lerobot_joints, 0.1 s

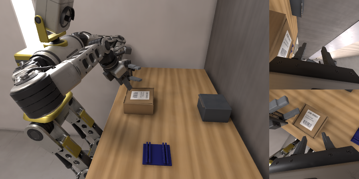R joints 111 52 -90 133 -87 70 39, 365 -91 161, 34 34 -88, 71 -70 0, 50. L joints 72 54 -104 138 -48 -52 20, 411 36 151, 76 -64 13, -10 9 99, 50. Torso joints 348. Base. Camera 491 -750 533, -11 85 -51, 99 12 -2
{"right_j1.pos": 111.2, "right_j2.pos": 51.7, "right_j3.pos": -90.5, "right_j4.pos": 133.2, "right_j5.pos": -87.0, "right_j6.pos": 70.1, "right_j7.pos": 39.3, "right_grip.pos": 45, "left_j1.pos": 71.6, "left_j2.pos": 53.6, "left_j3.pos": -104.5, "left_j4.pos": 138.4, "left_j5.pos": -48.0, "left_j6.pos": -51.9, "left_j7.pos": 19.7, "left_grip.pos": 46, "t1.pos": 347.6, "forward.pos": 0.0, "left.pos": 0.0, "turn_left.pos": 0.0}

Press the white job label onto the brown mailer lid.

{"right_j1.pos": 111.2, "right_j2.pos": 51.6, "right_j3.pos": -90.5, "right_j4.pos": 133.1, "right_j5.pos": -87.0, "right_j6.pos": 70.2, "right_j7.pos": 39.3, "right_grip.pos": 45, "left_j1.pos": 71.6, "left_j2.pos": 53.5, "left_j3.pos": -104.4, "left_j4.pos": 138.5, "left_j5.pos": -48.1, "left_j6.pos": -52.3, "left_j7.pos": 19.6, "left_grip.pos": 46, "t1.pos": 347.6, "forward.pos": 0.0, "left.pos": 0.0, "turn_left.pos": 0.0}
